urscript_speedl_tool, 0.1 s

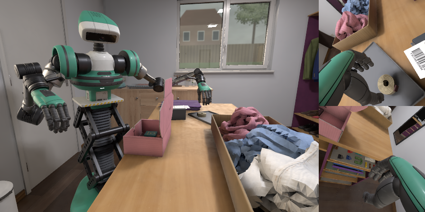R -352 193 570, 1 100 -2, 88 -2 -47, 36, tips 14 21 124, 21 72 125, 4 73 125, -12 73 122, -27 75 109. L 289 227 1158, 0 100 -2, -18 2 98, 68, tips 15 -5 125, 21 -88 125, 4 -88 125, -12 -89 122, -27 -88 110. Base. Camera 1131, 0 21 98, 100 1 0

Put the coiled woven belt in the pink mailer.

speedl(in_tool([0.000, 0.000, 0.000, 0.00, 0.00, 0.00]), a=5) # right
rq_move(159) # right
set_thumb([0.000, 0.000, 0.000]) # right
set_index([0.000, 0.000, 0.000]) # right
set_middle([0.000, 0.000, 0.000]) # right
set_ring([0.000, 0.000, 0.000]) # right
set_little([0.000, 0.000, 0.000]) # right
speedl(in_tool([0.002, 0.011, 0.080, 0.00, 0.00, 0.00]), a=5) # left
rq_move(67) # left
set_thumb([0.000, 0.023, 0.000]) # left
set_index([0.000, -0.028, 0.000]) # left
set_middle([-0.001, -0.031, 0.000]) # left
set_ring([0.000, -0.023, 0.000]) # left
set_little([0.008, -0.019, -0.009]) # left
set_base([0.000, 0.000, 0.00])
